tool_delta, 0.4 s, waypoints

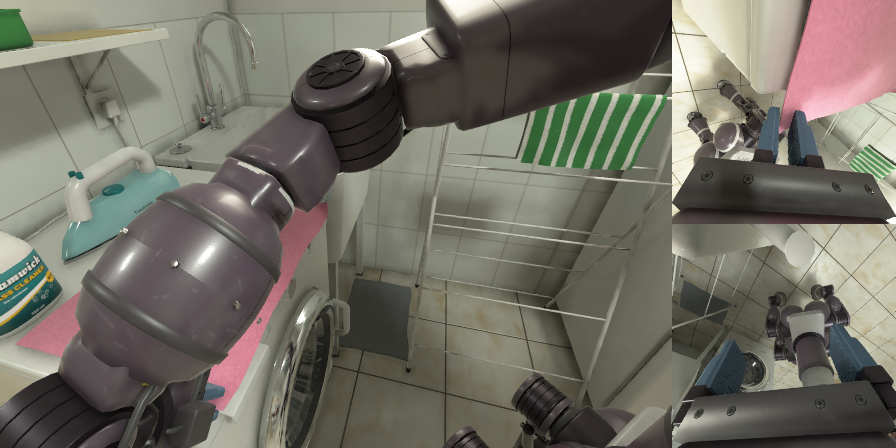R 804 190 415, 0 100 0, 49 0 -87, 94. L -166 388 193, 15 82 55, 22 -57 79, 14. Camera 1260, -1 58 82, 100 2 0

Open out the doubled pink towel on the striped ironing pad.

R500500500 L500509500500500500486
